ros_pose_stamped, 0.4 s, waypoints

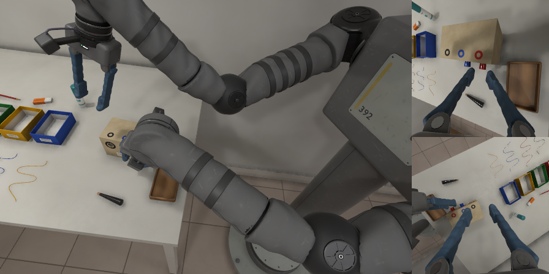R 707 -309 236, 30 -2 -95, 70 -68 23, 45. L 645 -220 69, 22 -48 -85, -74 49 -47, 30. Camera 616 170 608, -28 -58 -76, -94 34 8
right_pose: {position: {x: 0.7066, y: -0.3091, z: 0.2360}, orientation: {x: 0.907, y: 0.394, z: 0.134, w: 0.070}}
right_gripper: {position: 0.0448}
left_pose: {position: {x: 0.6449, y: -0.2201, z: 0.0691}, orientation: {x: 0.423, y: -0.864, z: 0.274, w: 0.009}}
left_gripper: {position: 0.0301}

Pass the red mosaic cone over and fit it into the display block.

right_pose: {position: {x: 0.7065, y: -0.3091, z: 0.2361}, orientation: {x: 0.907, y: 0.394, z: 0.134, w: 0.070}}
left_pose: {position: {x: 0.6653, y: -0.1869, z: 0.1297}, orientation: {x: 0.443, y: -0.867, z: 0.220, w: -0.049}}
